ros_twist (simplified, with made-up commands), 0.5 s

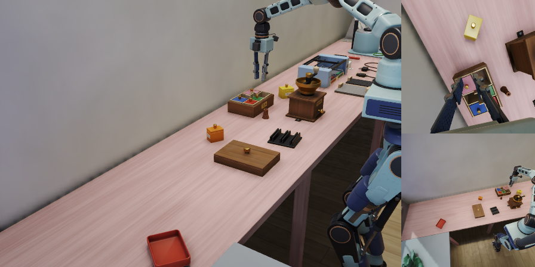R 638 -237 909, 0 0 -100, -97 23 0, 30. Base. Camera -99 1517 1504, 48 -77 -43, -86 -51 -3

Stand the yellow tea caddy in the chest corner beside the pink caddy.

twist: {linear: {x: -0.105, y: -0.152, z: 0.005}, angular: {x: -0.01, y: 0.00, z: -0.68}}
gripper: {position: 0.030}
cmd_vel: {linear: {x: 0.000, y: 0.000}, angular: {z: 0.000}}
